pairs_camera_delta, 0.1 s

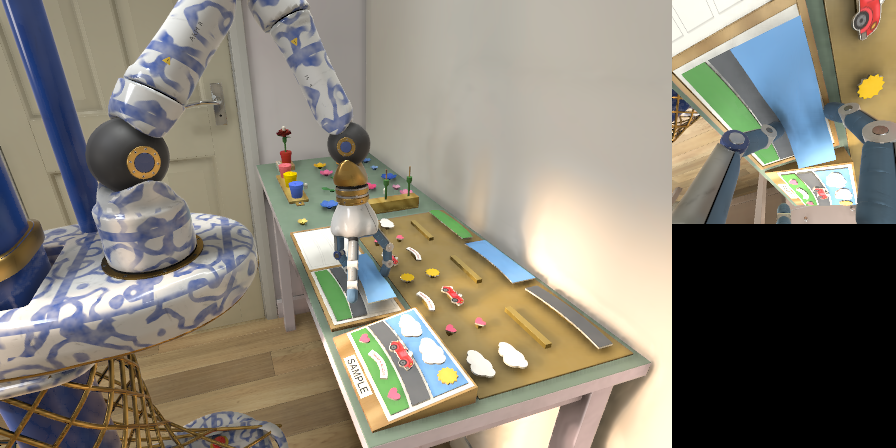R 43 101 780, 8 95 30, 79 12 -60, 101, tips 0 -8 147, 47 28 147, -97 56 127. Base. Camera 470, -3 -90 -44

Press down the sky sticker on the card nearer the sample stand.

position x=+0 y=+2 z=+1 grip=-1 thumb thumb_x=+0 thumb_y=+0 thumb_z=-1 index index_x=-1 index_y=-1 index_z=+0 middle middle_x=+0 middle_y=+0 middle_z=+0 | base forward=+0 left=+0 turn_left=+0.0
